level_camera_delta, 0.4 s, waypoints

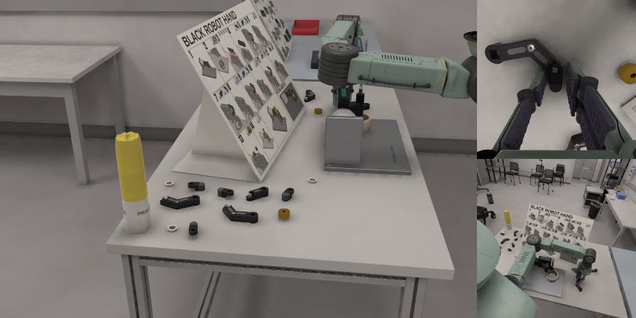R 333 581 1669, 0 100 0, -93 0 -37, 27. Base. Camera 609, -1 43 90, 100 2 0

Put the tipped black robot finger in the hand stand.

R502480500500496500500
